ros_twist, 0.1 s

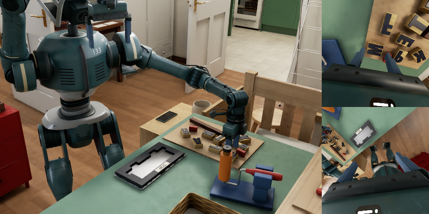R 350 35 1329, 0 0 -100, 0 -100 0, 110. L 513 446 900, 1 0 -100, -46 89 0, 58. Base. Camera 1369 -326 1627, -79 42 -44, 47 88 1

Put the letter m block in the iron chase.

right_twist: {linear: {x: 0.000, y: 0.000, z: 0.000}, angular: {x: 0.00, y: 0.00, z: 0.00}}
right_gripper: {position: 0.110}
left_twist: {linear: {x: -0.002, y: 0.002, z: -0.069}, angular: {x: 0.00, y: 0.00, z: 0.00}}
left_gripper: {position: 0.056}
cmd_vel: {linear: {x: 0.000, y: 0.000}, angular: {z: 0.00}}
